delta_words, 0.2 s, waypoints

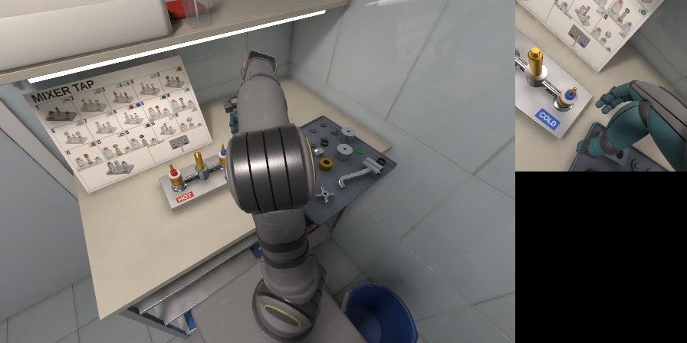R -46 444 503, 8 95 -30, -48 30 83, 52, tips 13 7 105, 20 72 106, 6 72 105. Base. Head -34 50. Camera 591, 0 76 64, 100 0 0

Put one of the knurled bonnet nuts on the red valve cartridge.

R right 63 down 25 away 2 tipaway 1 cw 3 tipleft 1t500499500i500501500m500500500 B500500500 E499500
